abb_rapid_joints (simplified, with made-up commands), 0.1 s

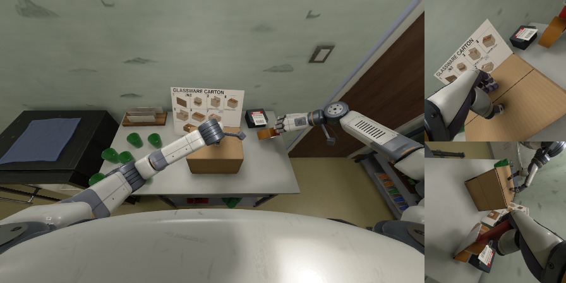R joints 45 65 -60 83 119 -53 -116, 554 -347 214, 49 9 -86, -18 98 0, 18, tips 17 33 124, 21 65 125, 4 67 126, -13 61 121, -28 61 109. L joints 35 13 -61 105 8 -89 55, 496 -28 209, 0 -1 -100, -99 15 0, 39, tips 15 -18 124, 21 -73 125, 4 -73 125, -12 -76 122, -27 -78 109. Torso joints 920. Base. Head 0 57. Camera 119 0 778, 54 0 -84, 0 -100 0
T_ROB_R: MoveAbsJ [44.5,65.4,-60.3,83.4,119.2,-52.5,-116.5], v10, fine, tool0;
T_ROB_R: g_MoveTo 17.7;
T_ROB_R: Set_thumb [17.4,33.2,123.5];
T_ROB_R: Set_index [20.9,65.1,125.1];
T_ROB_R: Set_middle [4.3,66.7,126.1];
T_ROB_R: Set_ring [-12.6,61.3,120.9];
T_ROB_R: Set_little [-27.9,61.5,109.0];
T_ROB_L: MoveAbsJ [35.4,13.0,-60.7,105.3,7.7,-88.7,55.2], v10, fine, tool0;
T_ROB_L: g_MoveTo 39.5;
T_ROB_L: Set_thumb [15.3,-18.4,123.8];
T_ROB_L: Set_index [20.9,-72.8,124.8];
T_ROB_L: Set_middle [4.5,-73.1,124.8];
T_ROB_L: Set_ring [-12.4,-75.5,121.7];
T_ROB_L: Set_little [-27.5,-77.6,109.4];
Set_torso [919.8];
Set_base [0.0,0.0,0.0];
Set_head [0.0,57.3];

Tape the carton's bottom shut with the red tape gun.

T_ROB_R: MoveAbsJ [48.2,62.3,-61.2,79.4,117.3,-57.3,-113.0], v200, fine, tool0;
T_ROB_R: g_MoveTo 1.5;
T_ROB_R: Set_thumb [19.9,67.3,106.0];
T_ROB_R: Set_index [20.4,45.1,118.1];
T_ROB_R: Set_middle [4.2,51.8,119.6];
T_ROB_R: Set_ring [-11.6,57.6,119.9];
T_ROB_R: Set_little [-27.9,61.4,109.0];
T_ROB_L: MoveAbsJ [35.1,13.1,-60.9,105.0,7.6,-88.4,55.2], v30, fine, tool0;
T_ROB_L: g_MoveTo 43.1;
T_ROB_L: Set_thumb [15.1,-16.5,124.3];
T_ROB_L: Set_index [20.9,-73.8,125.5];
T_ROB_L: Set_middle [4.4,-74.4,125.4];
T_ROB_L: Set_ring [-12.6,-75.6,121.7];
T_ROB_L: Set_little [-27.4,-77.8,109.4];
Set_head [0.1,57.3];
